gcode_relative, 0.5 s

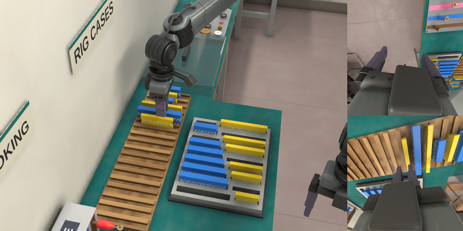R 174 -335 85, 0 0 -100, -96 -27 0, 18. L 448 209 228, 0 0 -100, 0 -100 0, 94. Base. Camera 1081 187 953, -67 -36 -65, -48 88 1

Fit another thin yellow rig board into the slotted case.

T1 G91 G1 X-3.4 Y-17.3 Z-14.8
